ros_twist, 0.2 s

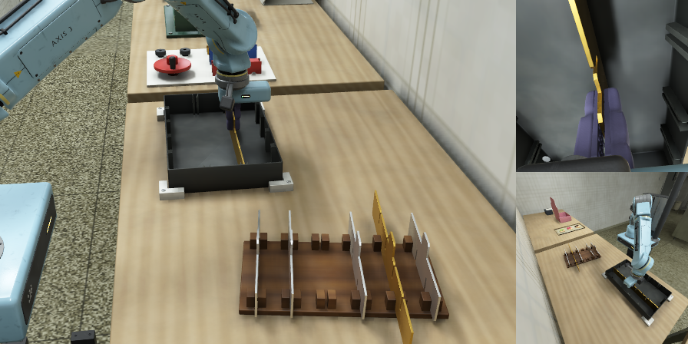R 524 417 53, 0 0 -100, 100 2 0, 2. Base. Camera 418 -812 635, 11 86 -49, 99 -13 1

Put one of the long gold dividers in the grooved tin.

twist: {linear: {x: 0.002, y: -0.008, z: 0.004}, angular: {x: 0.00, y: 0.00, z: 0.00}}
gripper: {position: 0.000}
cmd_vel: {linear: {x: 0.000, y: 0.000}, angular: {z: 0.00}}
